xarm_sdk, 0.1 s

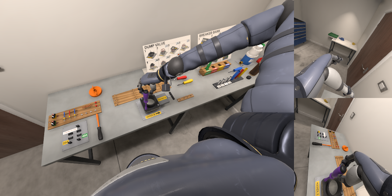R 437 -153 1130, -1 10 -100, 63 77 7, 20, tips 14 29 124, 23 65 125, 6 63 125, -11 43 56, -22 42 51. L 399 405 1462, 74 40 -54, 48 -88 0, 96, tips 15 12 123, 21 -106 124, 4 -106 125, -13 -107 122, -28 -104 102. Base. Head -22 57. Camera 116 -25 1614, 50 -21 -84, -38 -93 0
right.set_servo_cartesian([437.5, -152.7, 1129.5, 175.8, -3.8, 141.1])
right.set_gripper_position(181)
right.move_thumb(14.3, 28.6, 123.7)
right.move_index(22.7, 65.2, 125.0)
right.move_middle(5.9, 62.9, 125.0)
right.move_ring(-10.5, 42.7, 56.4)
right.move_little(-22.2, 41.6, 51.1)
left.set_servo_cartesian([399.3, 405.4, 1461.8, -179.9, -57.2, 28.6])
left.set_gripper_position(850)
left.move_thumb(15.1, 12.0, 123.1)
left.move_index(21.1, -105.7, 124.2)
left.move_middle(4.0, -106.2, 125.3)
left.move_ring(-12.5, -106.9, 121.5)
left.move_little(-28.1, -104.4, 102.2)
base.move(0.0, 0.0, 0.0)
head.move(-22.3, 57.3)

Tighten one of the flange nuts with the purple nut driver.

right.set_servo_cartesian([436.9, -154.0, 1130.8, 175.8, -3.8, 147.1])
right.set_gripper_position(50)
right.move_thumb(17.4, 54.5, 113.8)
right.move_index(20.5, 46.6, 118.2)
right.move_middle(5.7, 54.9, 121.9)
right.move_ring(-10.2, 42.6, 56.7)
right.move_little(-21.8, 41.6, 51.0)
left.set_servo_cartesian([398.1, 403.7, 1463.2, -179.9, -57.3, 28.6])
head.move(-22.2, 57.2)
